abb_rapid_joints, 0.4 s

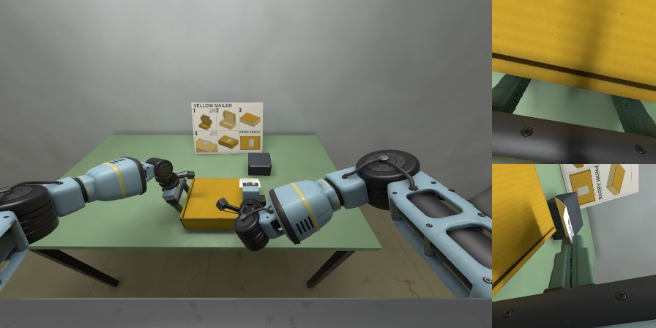R joints 92 11 -117 110 5 -95 28, 493 -14 987, 94 0 -34, 34 0 94, 0. L joints 81 39 -96 69 95 -62 -63, 530 258 840, 0 -24 -97, -100 0 0, 90. Torso joints 508. Base. Head 0 42. Camera 110 0 1440, 74 0 -67, 0 -100 0
T_ROB_R: MoveAbsJ [92.0,11.0,-117.4,109.7,5.4,-94.7,27.6], vmax, fine, tool0;
T_ROB_R: g_MoveTo 0.0;
T_ROB_L: MoveAbsJ [81.4,38.7,-96.1,69.3,95.4,-61.7,-62.8], vmax, fine, tool0;
T_ROB_L: g_MoveTo 89.6;
Set_torso [507.6];
Set_base [0.0,0.0,0.0];
Set_head [0.0,42.0];

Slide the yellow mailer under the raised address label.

T_ROB_L: MoveAbsJ [82.6,32.6,-97.9,70.3,93.5,-60.8,-55.3], vmax, fine, tool0;
Set_base [0.1,0.1,0.0];
